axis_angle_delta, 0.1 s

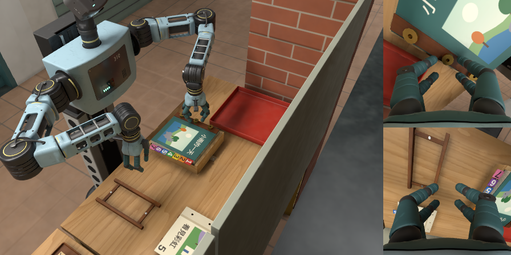R 377 -195 153, 0 0 -100, -32 95 0, 30, tips 19 -23 131, 19 23 131, -19 23 131, -19 -24 131. L 388 154 93, -1 -1 -100, -83 -56 1, 35, tips 19 25 131, 19 -25 131, -19 -25 131, -19 25 131. Base. Camera 954 -671 1048, -41 57 -71, 84 54 -5

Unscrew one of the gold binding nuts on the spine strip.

right position: 0.0 0.0 0.0; gripper: 3.0; thumb: 0.0 0.0 0.0; index: 0.0 0.0 0.0; middle: 0.0 0.0 0.0; ring: 0.0 0.0 -0.1
left position: 1.1 0.3 -0.1; rotation: 0.01 -0.01 -1.00 34.5; gripper: 2.7; thumb: 0.0 -0.2 -0.1; index: 0.0 0.4 -0.1; middle: 0.0 0.4 -0.1; ring: 0.0 -0.4 -0.1
base: 0.0 0.0 0.0
